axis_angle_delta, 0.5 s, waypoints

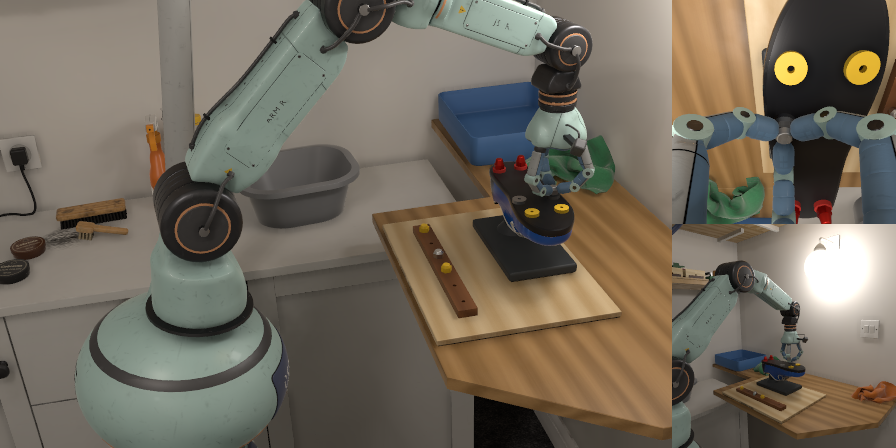R 547 140 1050, 0 0 -100, -92 39 0, 13, tips 0 -14 133, 13 7 132, -13 7 133. Base. Camera 184 -1139 1690, 0 89 -46, 100 -4 -7

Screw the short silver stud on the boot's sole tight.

position: 0.0 0.0 0.0; rotation: 0.00 0.00 -1.00 18.3; gripper: 0.0; thumb: 0.0 0.2 -0.2; index: -0.4 -0.2 -0.2; middle: 0.5 -0.2 -0.4
base: -0.1 0.0 0.0
